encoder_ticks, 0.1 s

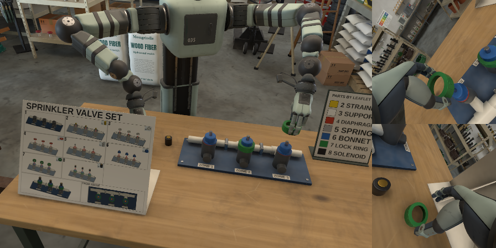R joints 109 83 38 132 27 41 -66, 382 -308 69, -1 0 -100, 100 1 -1, 72, tips 12 -3 104, 20 81 105, 5 81 105, -9 34 56. L joints 105 36 66 83 39 -5 -73, 616 151 192, 1 -1 -100, -82 57 -1, 54, tips 13 -6 105, 20 -73 105, 5 -72 105, -8 -35 51. Torso joints 800. Base. Camera 1171 -449 707, -76 30 -58, 33 94 4
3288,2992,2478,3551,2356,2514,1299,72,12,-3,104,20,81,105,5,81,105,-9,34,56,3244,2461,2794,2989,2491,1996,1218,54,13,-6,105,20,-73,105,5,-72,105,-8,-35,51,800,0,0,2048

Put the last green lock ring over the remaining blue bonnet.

3231,2963,2449,3516,2243,2519,1242,72,13,-4,104,20,81,105,5,81,105,-9,34,56,3212,2450,2781,2970,2458,2006,1206,39,13,-11,105,20,-71,105,6,-67,105,-8,-35,51,800,0,0,2048
